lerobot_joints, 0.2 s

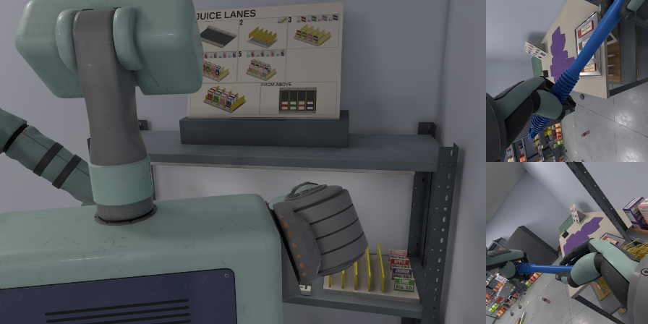R joints 72 29 -94 77 16 39 133, 418 114 178, -62 78 0, 77 61 -17, 7, tips 12 27 104, 18 49 105, 3 45 106. L joints 115 46 -119 124 130 -110 150, 329 226 202, -48 36 -80, -75 -64 16, 0, tips 12 -39 102, 18 -43 104, 4 -41 104. Torso joints 388. Base. Camera -430 -94 648, 95 -9 -29, -11 -99 -4
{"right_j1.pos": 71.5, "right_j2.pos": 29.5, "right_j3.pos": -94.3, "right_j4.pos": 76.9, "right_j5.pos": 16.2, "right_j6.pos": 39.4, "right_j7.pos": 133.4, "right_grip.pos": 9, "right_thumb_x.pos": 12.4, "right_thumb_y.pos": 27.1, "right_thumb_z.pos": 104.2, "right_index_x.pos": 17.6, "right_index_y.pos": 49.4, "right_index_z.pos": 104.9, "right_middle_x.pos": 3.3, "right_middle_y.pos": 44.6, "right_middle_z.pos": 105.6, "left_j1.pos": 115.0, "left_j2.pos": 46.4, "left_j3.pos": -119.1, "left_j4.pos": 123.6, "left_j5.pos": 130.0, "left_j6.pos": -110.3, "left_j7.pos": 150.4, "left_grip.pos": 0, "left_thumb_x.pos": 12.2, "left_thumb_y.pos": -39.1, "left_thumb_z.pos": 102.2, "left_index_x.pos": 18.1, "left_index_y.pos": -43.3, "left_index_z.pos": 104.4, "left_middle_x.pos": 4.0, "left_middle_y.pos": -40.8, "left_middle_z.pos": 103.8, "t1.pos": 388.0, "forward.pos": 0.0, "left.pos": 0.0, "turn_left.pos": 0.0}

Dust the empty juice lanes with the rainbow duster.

{"right_j1.pos": 74.1, "right_j2.pos": 23.1, "right_j3.pos": -96.8, "right_j4.pos": 69.4, "right_j5.pos": 13.7, "right_j6.pos": 46.0, "right_j7.pos": 135.7, "right_grip.pos": 0, "right_thumb_x.pos": 16.0, "right_thumb_y.pos": 46.5, "right_thumb_z.pos": 97.0, "right_index_x.pos": 16.4, "right_index_y.pos": 35.6, "right_index_z.pos": 98.9, "right_middle_x.pos": 3.9, "right_middle_y.pos": 41.6, "right_middle_z.pos": 103.2, "left_j1.pos": 115.5, "left_j2.pos": 50.3, "left_j3.pos": -121.1, "left_j4.pos": 125.9, "left_j5.pos": 131.2, "left_j6.pos": -109.2, "left_j7.pos": 151.2, "left_grip.pos": 1, "left_thumb_x.pos": 15.2, "left_thumb_y.pos": -51.6, "left_thumb_z.pos": 96.2, "left_index_x.pos": 16.8, "left_index_y.pos": -32.7, "left_index_z.pos": 99.4, "left_middle_x.pos": 4.3, "left_middle_y.pos": -36.9, "left_middle_z.pos": 101.8, "t1.pos": 387.9, "forward.pos": 0.1, "left.pos": 0.0, "turn_left.pos": 0.0}
